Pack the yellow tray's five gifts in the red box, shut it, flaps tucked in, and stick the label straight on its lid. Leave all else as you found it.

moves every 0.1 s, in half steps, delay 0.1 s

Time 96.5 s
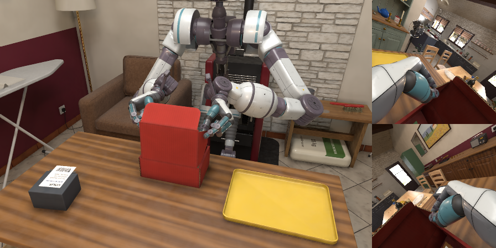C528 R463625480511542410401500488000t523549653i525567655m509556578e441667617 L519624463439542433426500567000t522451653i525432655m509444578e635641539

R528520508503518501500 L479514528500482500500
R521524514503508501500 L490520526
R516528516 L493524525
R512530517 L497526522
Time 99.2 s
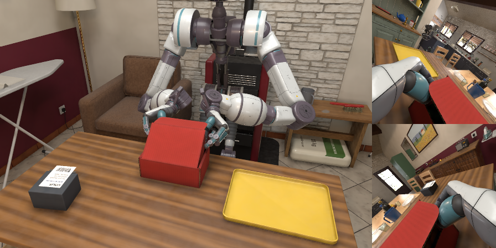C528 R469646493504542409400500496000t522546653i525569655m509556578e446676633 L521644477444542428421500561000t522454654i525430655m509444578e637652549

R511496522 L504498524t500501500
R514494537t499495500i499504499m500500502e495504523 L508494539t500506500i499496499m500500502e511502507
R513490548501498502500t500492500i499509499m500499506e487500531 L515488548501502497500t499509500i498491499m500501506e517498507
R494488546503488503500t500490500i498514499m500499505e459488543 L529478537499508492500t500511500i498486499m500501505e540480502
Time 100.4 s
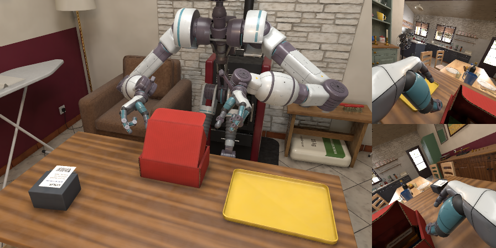C528 R451642500541555427415493447036t521519653i521597655m509555592e410652656 L539623478443565449452524584040t521483653i521400655m509446592e667622545

R454498395511450509500e474450414 L466420467502538460500
R458496389511452509500e503476392 L462420468500538462500
R460496389509452510500e518482379 L457424472501536464500
R463498386509452510500e522468365 L441436481502534466500
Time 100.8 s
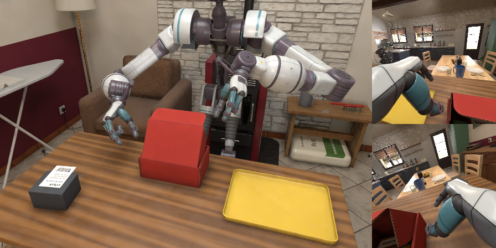C528 R442642482558564450439494421037t521518653i521598655m509554593e402639640 L533609472453580463483533593049t521489653i521394655m509446593e664607536

R464500381509452510500e529452348 L421448490500532468500
R470500386509452510500 L405472499500526473500
R481504395509452510500 L397492508500520479500
R512508408507460508500 L392502516501518483500e397488455
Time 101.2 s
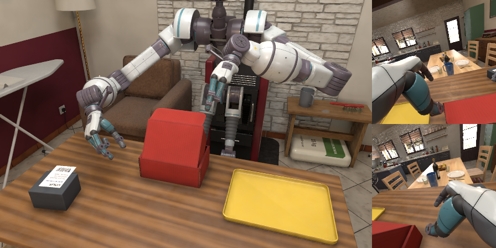C528 R436643459568571480474498404037t521518653i521598655m509554593e411629603 L517599471466590473513533594049t521489653i521394655m509446593e645597522

R548516421504478507500 L388504519501516483500e394484458
R582528440 L397502518500516485500e401486467
R598532458501500504500 L414504515498512488500e417488476
R605532468 L444502509499508492500
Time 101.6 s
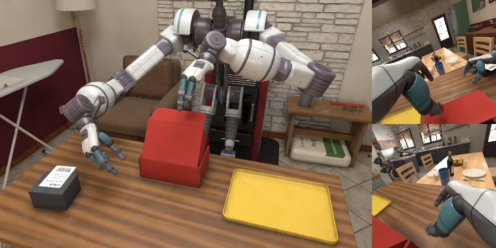C528 R446647445568573493489501401037t521518653i521598655m509554593e423625587 L496600474474594477526530592049t521489653i521394655m509446593e626594515

R608534472 L474500504
R599534475
R581526478
R552514485
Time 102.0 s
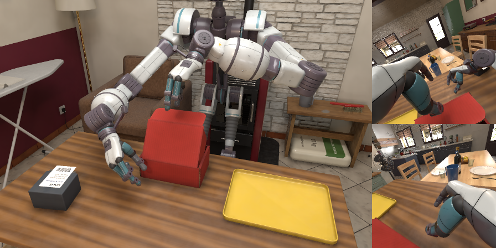C528 R466654440567574493489501401037t521518653i521598655m509554593e431630583 L491600475476594477529529591049t521489653i521394655m509446593e622593515

R523506495
hold
R498500501
hold
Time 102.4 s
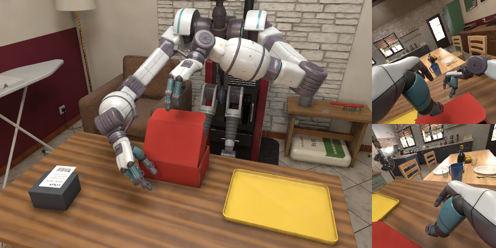C528 R471655438567574492488500401037t521518653i521598655m509554593e432630582 L491600475476594477529530591049t521489653i521394655m509446593e622593515

hold
L500500500
R502500499
hold
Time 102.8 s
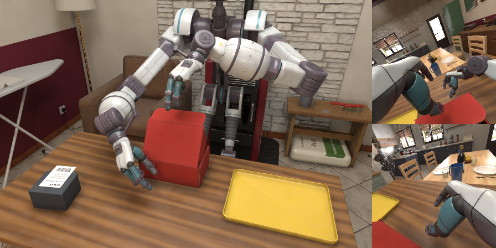C528 R471655438567574492488500401037t521518653i521598655m509554593e432630582 L491600475476594477529530591049t521489653i521394655m509446593e622593515

hold
hold
R507500502 L503512503
R516502503499500498500 L506526504499498503500
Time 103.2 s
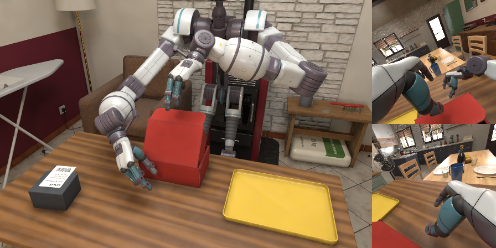C528 R472655438567574492488500401037t521518653i521598655m509554593e432630582 L491601475476594477529530591049t521489653i521394655m509446593e623593515

R525502507e497506505 L509544510
R530502507499498498500e498508507 L510552512499498503500
R528500510e496508508 L510552518499498503500
R521502512e497510509 L509548520
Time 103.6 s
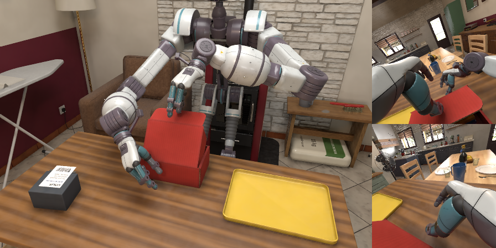C528 R477655440568573493489500401037t521518653i521598655m509554593e432632583 L493610477475594476527531591049t521489653i521394655m509446593e626600517

R512500511e497508509 L507546523
R507498508e498504507 L506546519502500499500
Re499502504 L504548513505500496500t500501500
L501548504508500498500
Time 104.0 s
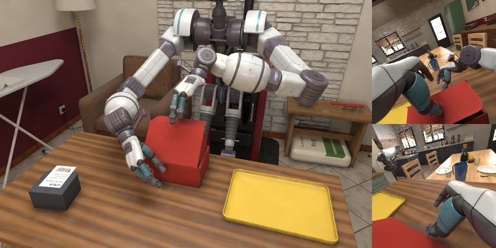C528 R479655442568573492489500401037t521518653i521598655m509554593e431633585 L494619481475594477527530592049t522489653i521394655m509446593e628604518

L499542496508500498500
L497536490510500497500t499501500
L496526487510500497500t499500500e493500498
L495526483510500497500e493498498
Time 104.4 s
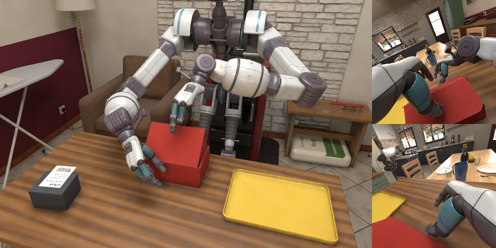C528 R479655441568573493489500401037t521518653i521598655m509554593e431633584 L494626480477596483528523593051t522492653i521394655m509446593e627607519

L494526481508500498500
L495526478508500498500t499497500
L497530484508500498500
L498530488506500498500t500495500
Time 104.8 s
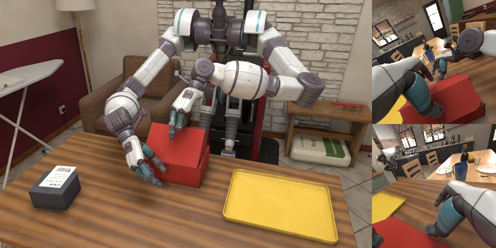C528 R479655442568573493489500401037t521518653i521598655m509554593e431633584 L493631477479597490528516595053t521494653i521394655m509446593e625607519

L498532494t499494500
Rt500499500 L501532497500500500500t499493500
L501534504502500499500t499492501
Rt500498500 L502532506
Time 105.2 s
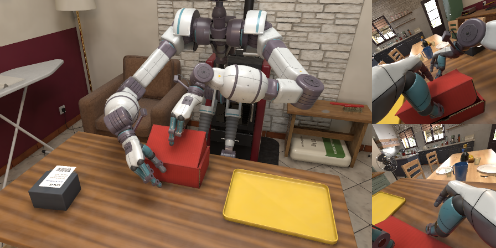C528 R479655442568573493489500401036t521519653i521598655m509554593e431633584 L493637478480598492529514595053t521493653i521394655m509446593e625610519

L502530508504498499500t500492501e506508504
L505528509506498498500t500492500e505504503
Rt500497500 L505522509508500498500t500492500
L502518508508500498500
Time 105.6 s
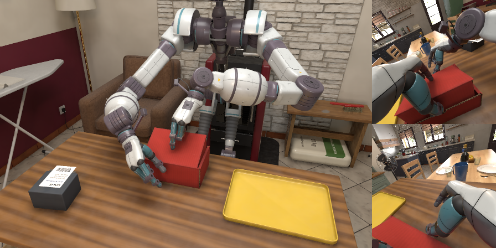C528 R479655441568573493489500401037t521519653i521598655m509554593e431633584 L494641480481598496528510596050t521490653i521394655m509446593e625611520

L501512504t501496500i501504500
Lt501494500i501510500m500500497
Lt501491500i501514500m500501496
Rt500497499 Lt501492499i501512500
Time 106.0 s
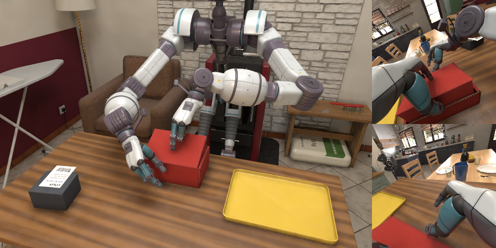C528 R479655441568573493489500401037t521518653i521598655m509554593e431633584 L494642480481598497528509596049t521488654i521392654m509446590e626611520

Lt501493499m500500496
L501510504t501495500i501510501m500500498
Rt499496500 L502512508508500498500t500500501i500504500m500500501
Rt499495500 L503514510510500497500t500506500i500497500m500500505
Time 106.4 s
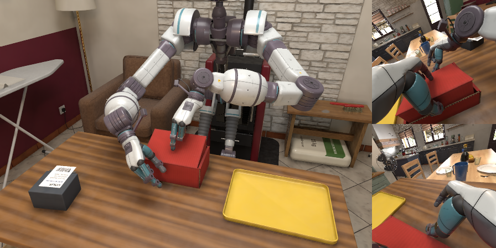C528 R479655441568573493489500401037t522518653i521598655m509554593e431633584 L494642481481598497528508596049t521489654i522392655m509446588e626611520

L503514510511500496500t500508500i500495500m500499505
L503514510510500497500t500507499i500495500
L504518507510500497500t500504500i500496500
Rt500497501 L502522506508500498500
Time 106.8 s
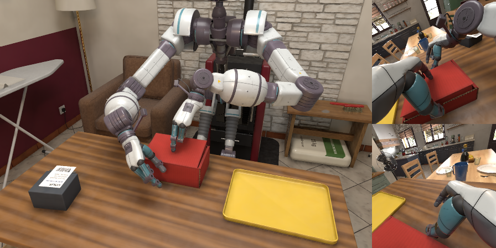C528 R479655441568573493489500401038t521517653i521598655m509554593e431633584 L495644483483598502528503596060t521496653i522386654m509445593e625612520

L501520502506500498500
L501518502
L501516502i500501500
Rt500499500 L501516502
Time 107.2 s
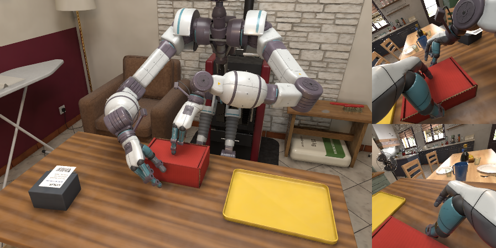C528 R479655441568573493489500401039t521516654i521598655m509554593e431633584 L495646483483598503528502596062t521497653i521385654m509445593e625613521

hold
Li500503501
hold
Rt501499500 Li500504501
R496500499t501501500i500498500 L502512499
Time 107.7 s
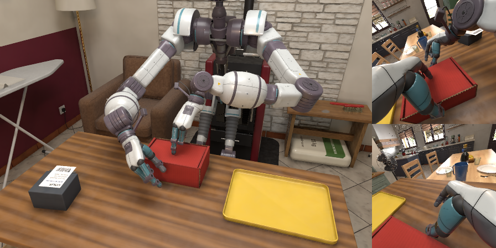C528 R479655442568573493489500401038t521517654i521598655m509554593e431633584 L495647483483598502528503596062t521497653i521385655m509445593e626613521

R479490498t500505500i500494500 L502502499t500496500i500505500
R454478500t500508500i501491500 L502488499
R427462500497502499500t500511500i501490500 L501468497t500496500e497478490
R409454504t500511500 L503452495t500496500i500505500e499470490
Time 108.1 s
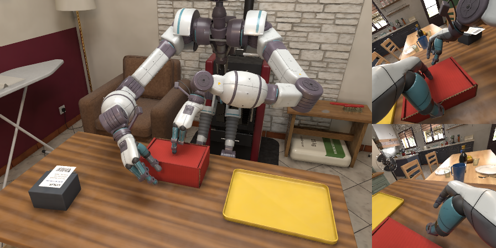C528 R473652442568573493489500401029t521523654i522591655m509554593e430632585 L495645483483599504528501596056t521494653i521389655m509445593e626613521

R400454515493504504500t500509500i501494500 L514452485502498508500i500505500e518478498
R399456526489508512500t500504500i501495500 L526464471500496515500i500503500
R405464537481514519500t500501499 L540480456500494521500t500492500i501509500m500500498
R407464543476518522500t501507498i501492498m500500498 L545490450500494525500t500499500i500501500m500501500
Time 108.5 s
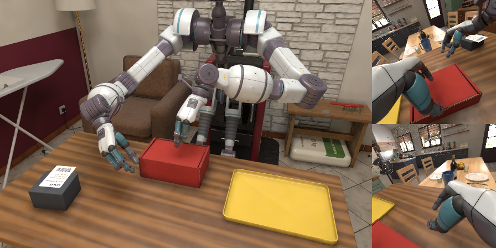C528 R451642445562576483484491402015t521532653i523583655m509554593e419628593 L499636478475597504526503596049t521489653i521396655m509445592e632609521

R406468549474520523500t500501500i500499500m500501500e433508593 L549496444500492527500i500498500m500500501
R406466549474520523500e439504591 L548498447500492527500
R406468549474518523500i499503501e448502588 L548498447500492525500
R406470547472518524500m500500501e458506585 L548498447498492526500
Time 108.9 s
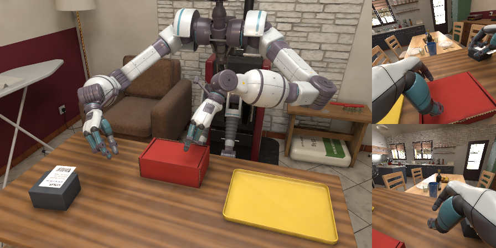C528 R431636454545580461474470408014t522534653i523582655m509555592e407629611 L508635467458591502520507598050t521490653i521394655m509445593e644613527

R406476547470520524500e465512587 L547498445498492526500
R409486544469524527500 L546502447500492525500
R411500537467526527500 L538498454499494523500
R415514529464526531500 L529500466499494517500e529504518
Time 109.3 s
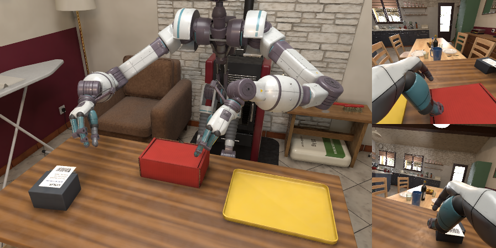C528 R412631462523576439468446422014t522533653i523582655m509555593e402633627 L516634457444583499514510598050t521490653i521394655m509445593e653616532

R423530521464526531500 L517500480
R432536516464526531500 L506502492499498504500
R441546513467526527500 L498504501501500502500
R451554511473522526500 L500502500
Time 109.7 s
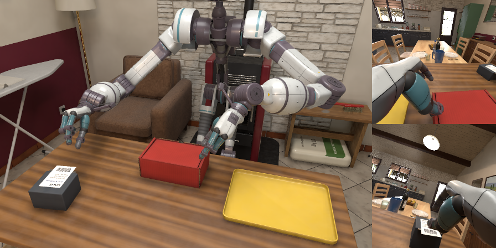C528 R396637465497561421470424443014t522533653i523582655m509555593e414652634 L518634454440580498512511599050t521490653i521394655m509445593e656616534

R469562508482514516500
R482568504
R494562500
R497550499
